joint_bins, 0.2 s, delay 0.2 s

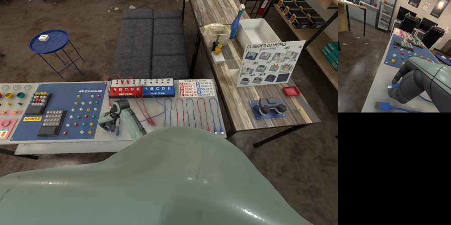R joints -48 11 88 34 -79 -39, 314 464 22, -24 0 -97, -1 100 1, 4, tips 20 40 148, 21 73 149, 8 53 83, -14 49 73. Torso joints 630. Base. Camera 93 15 861, 45 10 -88, 23 -97 0

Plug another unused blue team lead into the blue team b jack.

128 128 128 128 128 128 16 128 126 128 127 130 128 128 128 129 128 128 129 128 128 128 128
